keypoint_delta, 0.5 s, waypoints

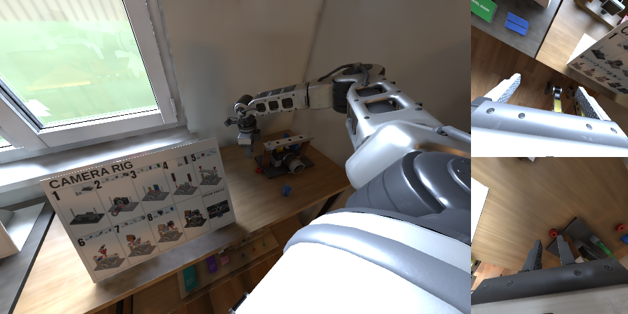R 63 422 508, 15 99 6, 29 -10 95, 30. L -441 201 4, -9 99 12, 77 0 64, 110. Base. Head -40 41. Camera 538, 0 66 75, 100 0 0

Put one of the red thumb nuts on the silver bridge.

R488524493505503538569477490 L500500500
